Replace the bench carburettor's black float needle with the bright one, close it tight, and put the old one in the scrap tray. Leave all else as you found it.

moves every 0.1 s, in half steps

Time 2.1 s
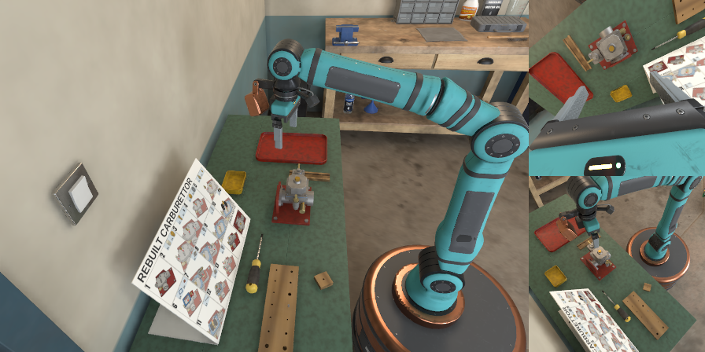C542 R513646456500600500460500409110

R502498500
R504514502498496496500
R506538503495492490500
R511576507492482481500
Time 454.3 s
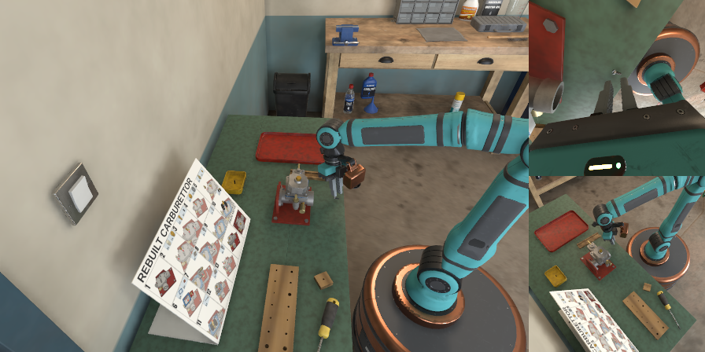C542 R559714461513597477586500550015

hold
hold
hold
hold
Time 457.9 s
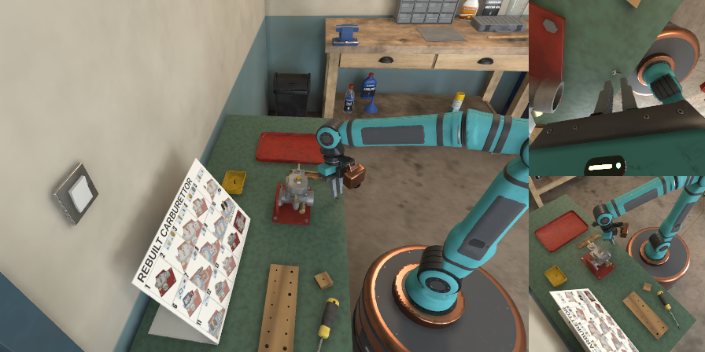C542 R559714461513597477586500550015

hold
hold
hold
hold
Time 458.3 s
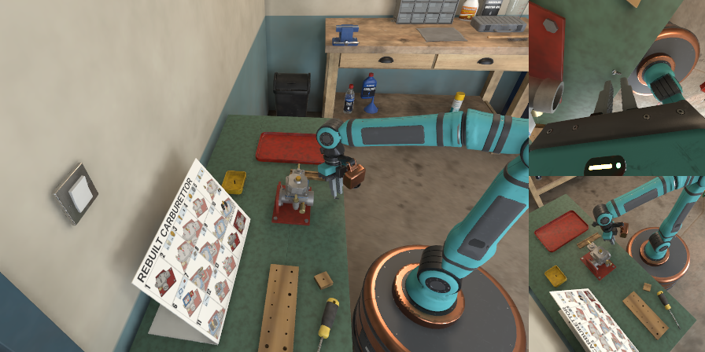C542 R559714461513597477586500550015

hold
hold
hold
hold
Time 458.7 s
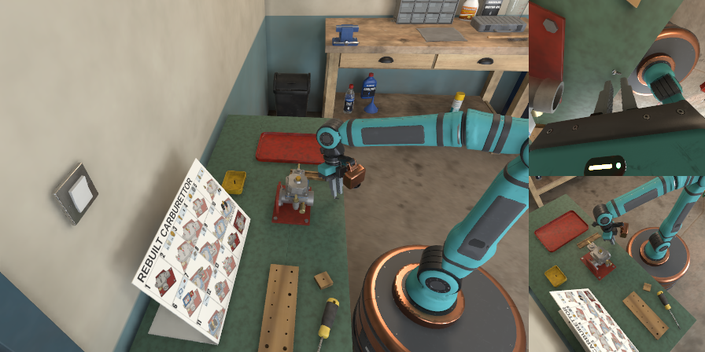C542 R559714461513597477586500550015

hold
hold
hold
hold
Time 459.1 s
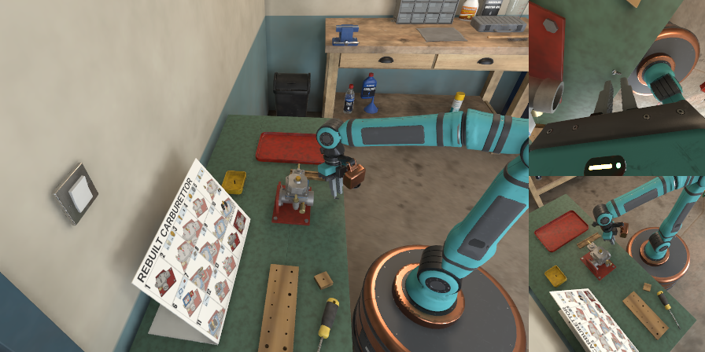C542 R559714461513597477586500550015

hold
hold
R506472499
R510446497500508500500
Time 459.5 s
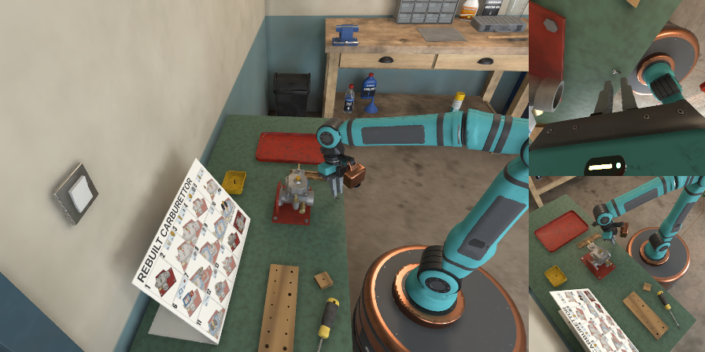C542 R559713461513596477587500550015

R508432497500542500500
R504444496500582500500
R496468498500616500500
R492486499500632500500
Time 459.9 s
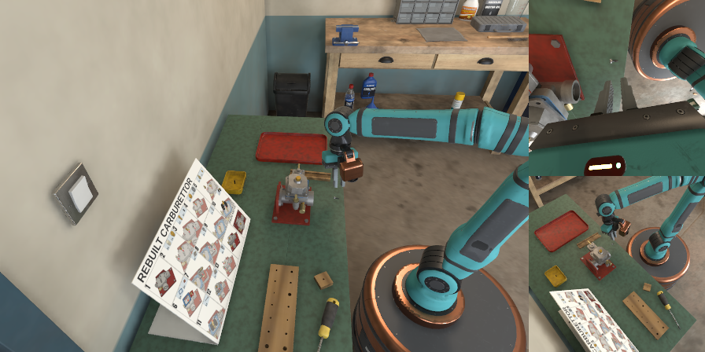C542 R559704460501597474600500503015

R488500501500636500500
R488502501500636500500
R488504503500632502500
R490502505502628502500
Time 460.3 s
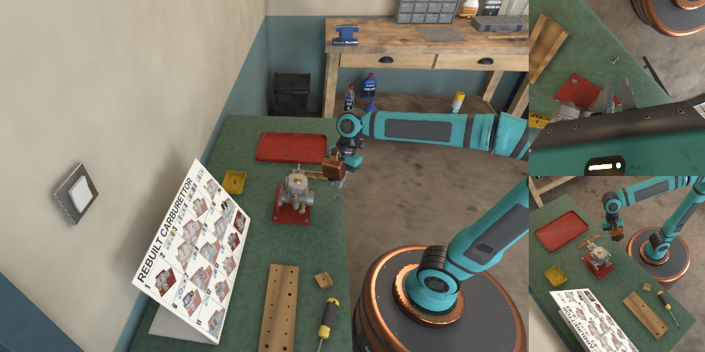C542 R557705461482597481571499430015

R493504507502622502500
R495504507502618500500
R495510507500608502500
R496530504500588502500
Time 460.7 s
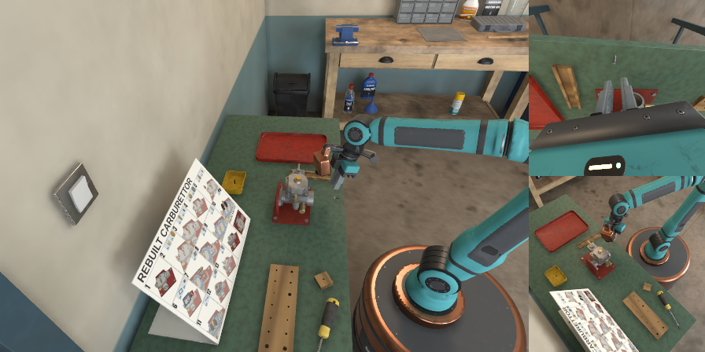C542 R556706462475597497509499400015

R498550504500564502500
R500560502500540500500
R502552500502522500500
R504530498502510500500
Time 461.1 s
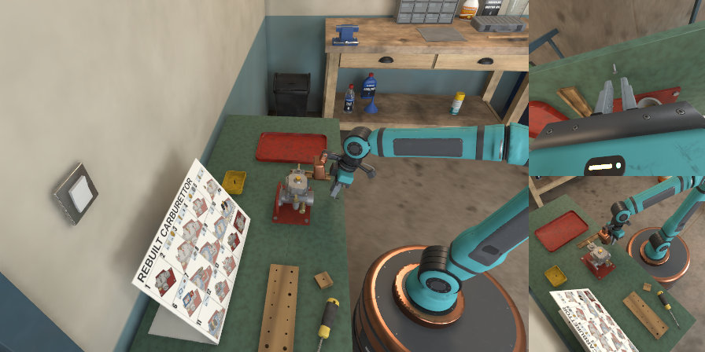C542 R555716463475597504485500401015

R504512498
R502500500
hold
hold
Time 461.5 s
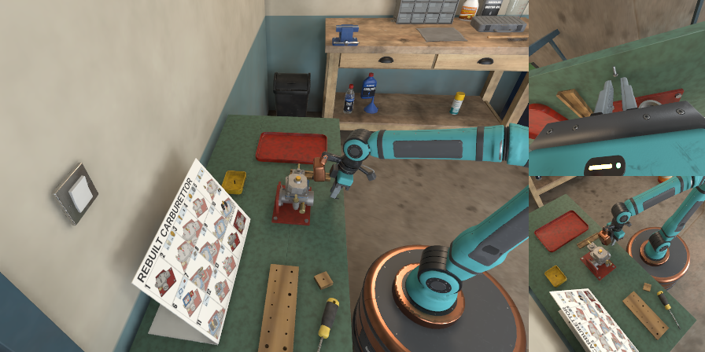C542 R555716463475597504484500401015

hold
hold
hold
hold
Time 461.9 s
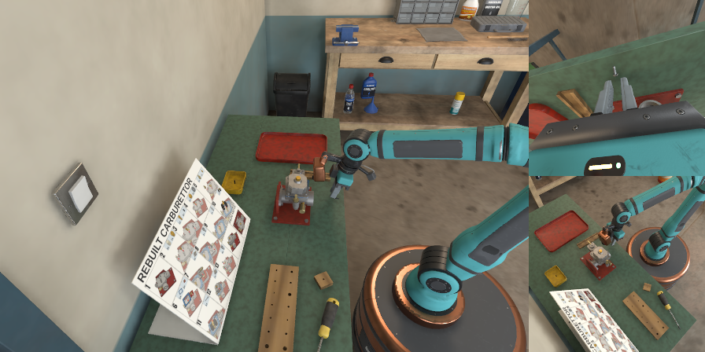C542 R555716463475597504484500401015

hold
hold
hold
hold
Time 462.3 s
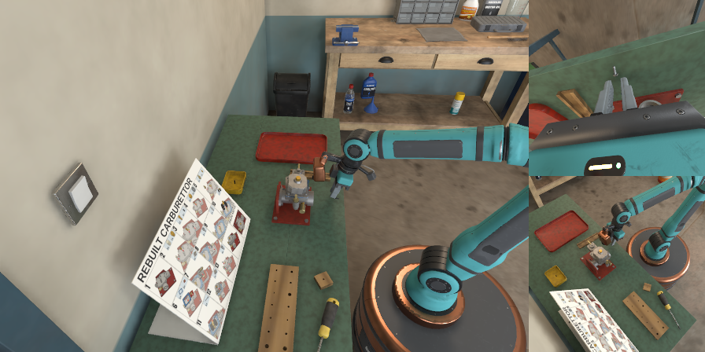C542 R555716463475597504484500401015

hold
hold
hold
hold
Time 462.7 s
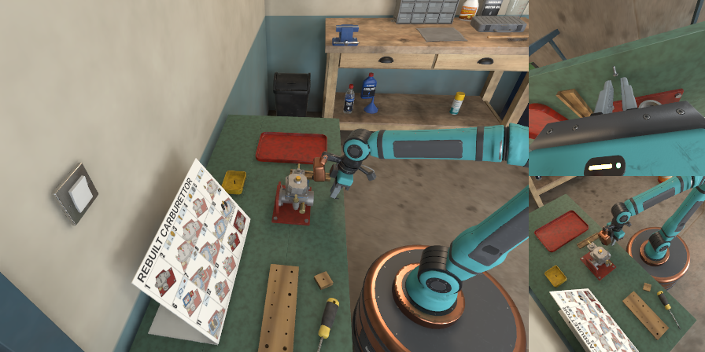C542 R555716463475597504484500401015

hold
hold
hold
hold
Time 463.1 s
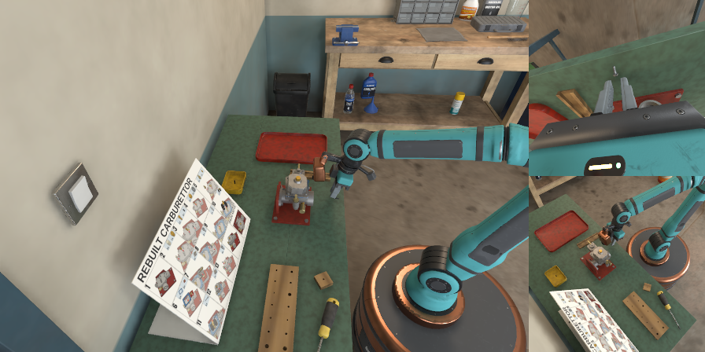C542 R555716463475597504484500401015

hold
hold
hold
hold
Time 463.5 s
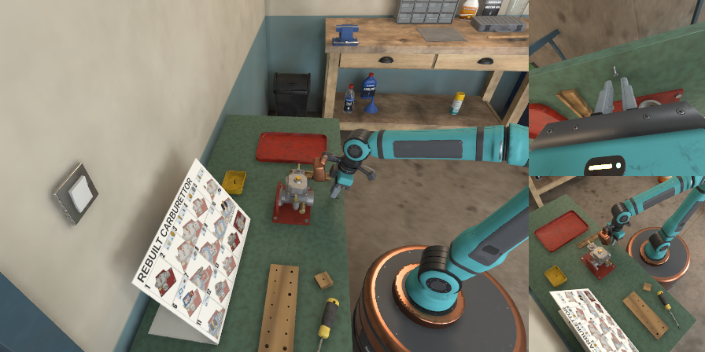C542 R555716463475597504484500401015

hold
hold
hold
hold
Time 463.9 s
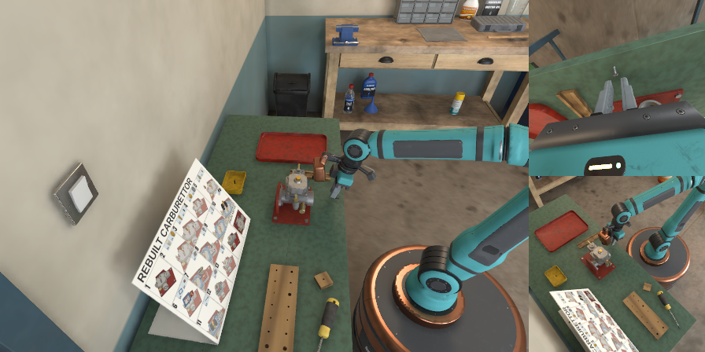C542 R555716463475597504484500401015

hold
hold
hold
hold
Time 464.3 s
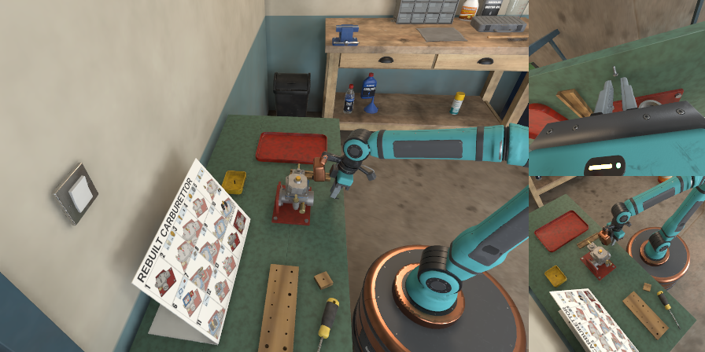C542 R555716463475597504484500401015

hold
hold
hold
hold
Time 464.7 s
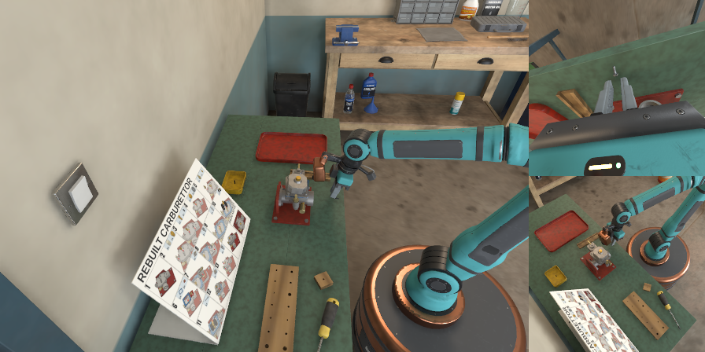C542 R555716463475597504484500401015

hold
hold
hold
hold
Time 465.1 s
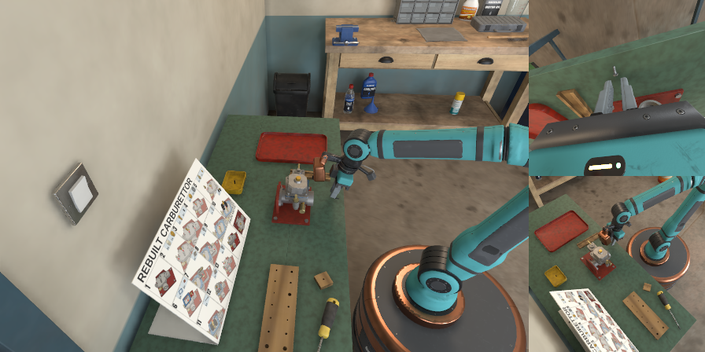C542 R555716463475597504484500401015

hold
hold
hold
hold
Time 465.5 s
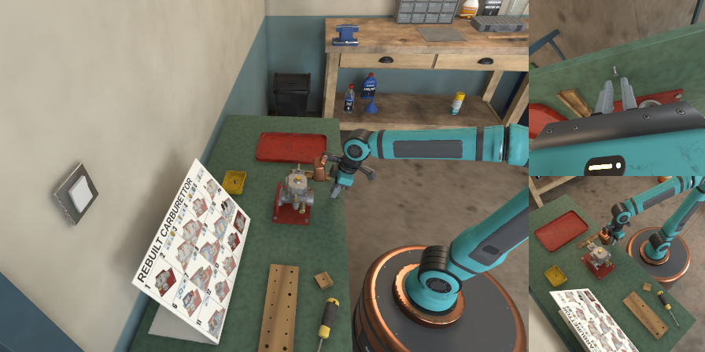C542 R555716463475597504484500401015

hold
hold
hold
hold
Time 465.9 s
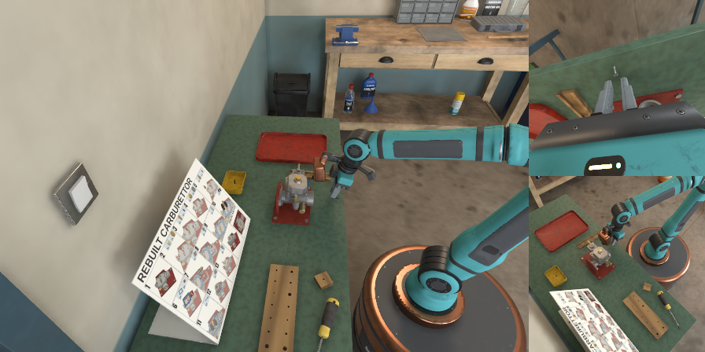C542 R555716463475597504484500401015

hold
hold
hold
hold
